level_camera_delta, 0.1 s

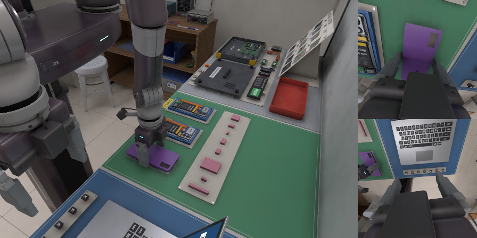R -186 296 214, 0 100 0, -37 0 -93, 94. L -71 536 488, 0 100 0, -46 0 -89, 86. Base. Camera 1362, 2 63 78, 100 -2 0

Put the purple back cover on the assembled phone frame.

R500500500 L500500500500500500486 B500500500
